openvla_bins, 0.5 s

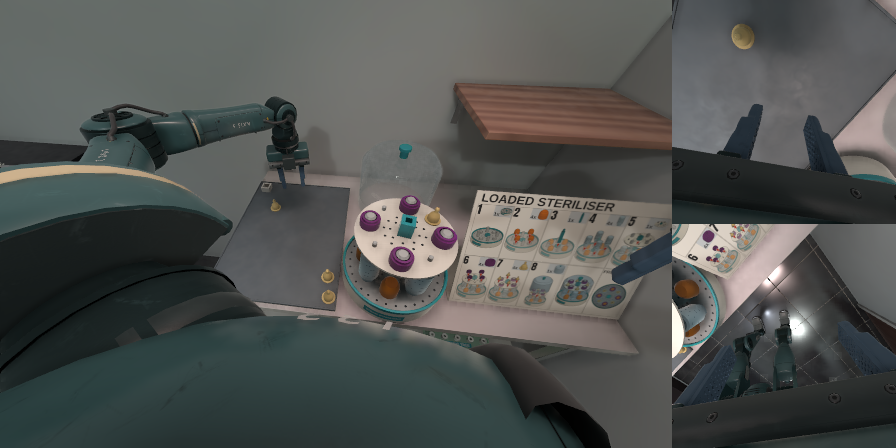R 394 85 243, 0 66 75, 80 45 -39, 110. L -132 -128 693, 1 66 75, 98 -14 12, 46. Base. Head 36 49. Camera 596, 0 -66 -75

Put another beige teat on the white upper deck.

128 128 128 128 128 128 255 64 136 188 128 123 123 106 128 128 128 128 128
